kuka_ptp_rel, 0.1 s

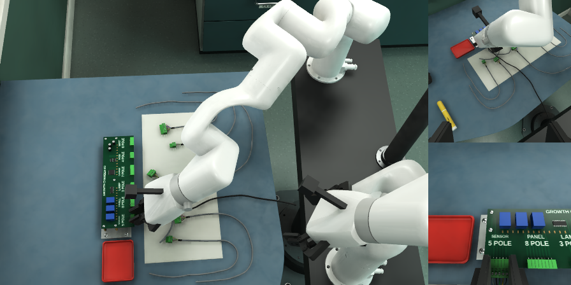R joints 57 55 -7 63 -41 38 76, 597 254 61, 68 9 -73, 11 -99 -2, 18. L joints -27 -77 -11 149 23 86 -58, 258 358 318, 57 -30 -76, -49 -87 -2, 89. Camera 467 739 1249, -3 -50 -86, -100 -2 5

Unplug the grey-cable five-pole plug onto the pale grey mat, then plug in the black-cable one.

R: GRIP(0.4)
